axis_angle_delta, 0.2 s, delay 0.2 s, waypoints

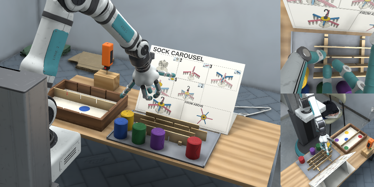R 604 -191 485, 41 -15 -90, -75 -62 -24, 19, tips 0 -17 147, 113 -37 129, 10 14 147, -10 14 147, -113 -37 129. Camera -841 -644 1257, 84 29 -46, 35 -93 6

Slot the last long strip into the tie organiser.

position: -0.6 -5.5 -1.2; rotation: 0.34 0.01 -0.94 24.5; thumb: 0.0 0.0 0.0; index: 0.0 0.0 0.1; middle: 0.0 0.0 0.0; ring: 0.0 0.0 0.0; little: 0.0 0.0 0.1
